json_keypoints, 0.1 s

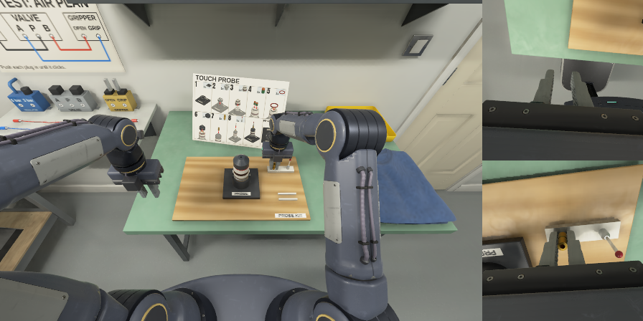R 577 -136 40, 0 0 -100, -2 -100 0, 12. L 357 258 190, -1 0 -100, 1 -100 0, 25. Base. Head 0 49. Camera 51 1 683, 66 0 -76, 0 -100 0
{"right": {"points": [577.1, -136.0, 159.8, 577.4, -119.9, 39.8, 576.8, -152.0, 39.8]}, "left": {"points": [357.3, 258.4, 310.5, 356.8, 236.0, 190.5, 356.5, 280.9, 190.5]}, "base": [0.0, 0.0, 0.000], "head": [-0.001, 0.854]}

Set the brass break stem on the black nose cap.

{"right": {"points": [577.2, -135.6, 170.0, 577.4, -125.6, 50.0, 577.0, -145.6, 50.0]}, "base": [0.0, 0.2, 0.000], "head": [0.001, 0.855]}
